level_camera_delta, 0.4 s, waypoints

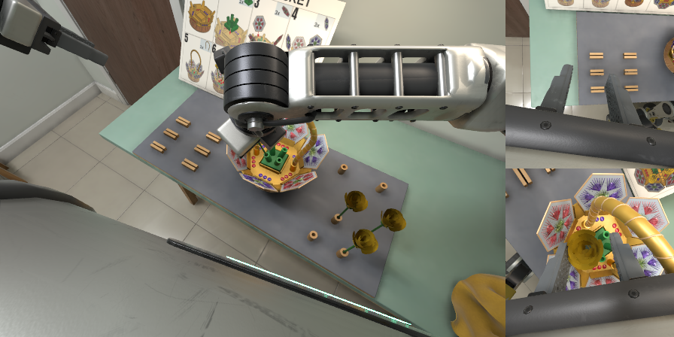R 7 340 267, 2 91 42, 73 -30 62, 47. L -286 246 380, 40 82 41, 72 0 -69, 40. Base. Head 19 60. Camera 503, 0 87 50, 100 0 0

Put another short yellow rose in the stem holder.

R497477487 L500500500 B500500500 E500499
